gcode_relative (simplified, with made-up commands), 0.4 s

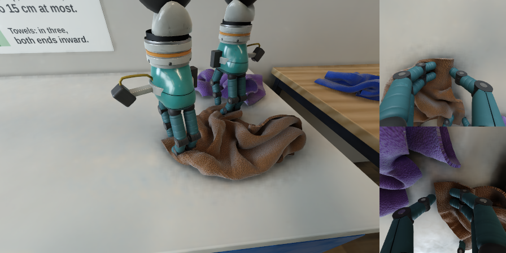R 525 -129 839, -1 1 -100, -95 -31 1, 26, tips 0 -22 146, 12 21 146, -12 21 147. L 410 -3 839, 0 0 -100, 91 41 0, 25, tips 0 21 145, 12 -21 146, -12 -21 146. Base. Head -6 40. Camera 192 -8 1051, 76 -8 -64, -10 -100 0

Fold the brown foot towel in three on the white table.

T1 G91 G1 X-5.6 Y-1.6 Z-0.1 A0.0 B0.0 C0.0 S12.5
T1 M100 (thumb) 0.0 5.7 -0.1
T1 M100 (index) 0.0 -4.4 -0.5
T1 M100 (middle) 0.0 -5.2 -0.3
T2 G91 G1 X-5.2 Y-2.1 Z-0.3 A0.0 B0.0 C0.0 S14.0
T2 M100 (thumb) 0.0 -3.7 0.0
T2 M100 (index) 0.0 3.7 0.6
T2 M100 (middle) 0.0 3.2 0.2
